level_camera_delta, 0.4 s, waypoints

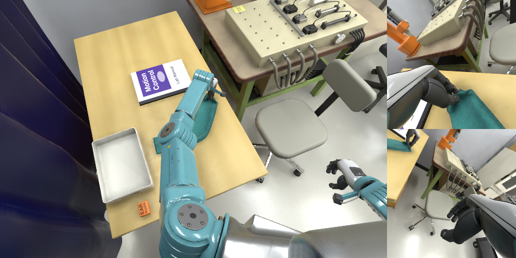R 440 728 180, 0 100 0, 19 0 98, 31, tips 15 24 124, 21 70 125, 4 70 125. L 54 838 600, -3 99 -12, -30 -12 -95, 0, tips 15 -37 125, 22 -51 126, 4 -50 125. Base. Camera 1616, -3 89 45, 100 3 0

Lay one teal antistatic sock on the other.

R500500500500500500499t500500501i500499500 L493473482515500496501t501488496i499508497m501503499 B500500500
